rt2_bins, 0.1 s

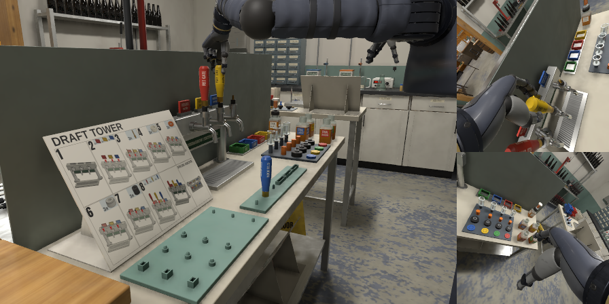R 419 -379 1226, 0 0 -100, 100 0 0, 96, tips 15 -12 123, 21 106 124, 4 106 125, -13 107 122, -28 104 102. L 658 287 1197, -2 1 -100, -96 29 3, 37, tips 15 -20 125, 24 -71 125, 6 -72 124, -9 -40 59, -22 -40 54. Base. Camera -282 1060 1233, 73 -63 -26, -65 -76 0

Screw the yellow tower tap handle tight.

0 128 128 128 128 128 128 0 128 128 128 128 128 128 128 128 128 128 128 128 128 128 128 128 128 128 128 128 169 162 128 126 128 128 129 128 128 129 129 128 127 130 128 128 130 128 128 128
